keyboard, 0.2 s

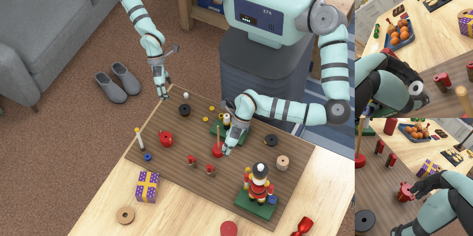R -179 1573 1080, 25 97 -5, -18 0 -98, 60, tips 12 3 105, 20 76 105, 5 75 105. L 29 1601 834, -25 97 6, 26 1 97, 16, tips 13 -25 104, 19 -53 105, 5 -55 105. Base. Camera 1755, -8 85 52, 100 9 0

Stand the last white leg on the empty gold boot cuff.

L> d14 r15 w50 e11 x15
